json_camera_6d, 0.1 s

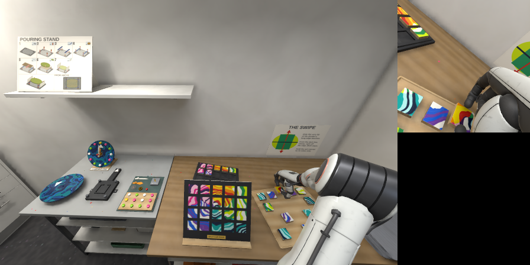R 515 364 838, 1 86 50, -1 -50 86, 22, tips 24 37 155, 24 97 157, 9 62 93, -14 58 83, -30 57 75. Base. Camera 792, 0 -87 -50
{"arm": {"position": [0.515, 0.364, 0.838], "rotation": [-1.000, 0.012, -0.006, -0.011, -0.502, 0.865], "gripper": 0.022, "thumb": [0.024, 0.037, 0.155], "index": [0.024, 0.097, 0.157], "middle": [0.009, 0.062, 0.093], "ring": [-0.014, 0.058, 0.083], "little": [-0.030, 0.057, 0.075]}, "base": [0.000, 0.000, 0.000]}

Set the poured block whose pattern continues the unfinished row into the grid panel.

{"arm": {"position": [0.491, 0.328, 0.851], "rotation": [-0.995, -0.047, 0.093, 0.104, -0.497, 0.861], "gripper": 0.007, "thumb": [0.025, 0.046, 0.152], "index": [0.026, 0.087, 0.153], "middle": [0.009, 0.063, 0.091], "ring": [-0.014, 0.060, 0.081], "little": [-0.030, 0.058, 0.073]}, "base": [0.000, 0.000, 0.000]}
